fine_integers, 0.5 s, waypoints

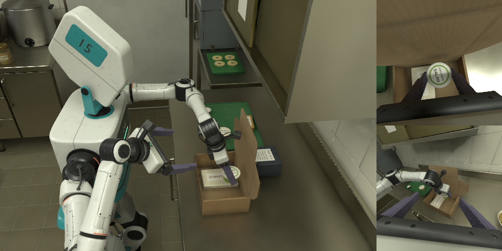R 356 -156 1234, 60 61 -52, 54 -78 -31, 128. L 546 -7 974, 37 5 -93, 13 -99 -1, 70. Base. Camera 399 -917 1916, -2 79 -61, 100 2 0
35620,-15559,123404,-22925,-4962,-11016,12800,54634,-722,97356,-30488,-1894,-5897,7033,0,0,0

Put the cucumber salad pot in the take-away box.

35602,-15519,123427,-22907,-4972,-11012,12800,55182,-3044,97288,-30535,-1854,-6022,5653,-27,0,1
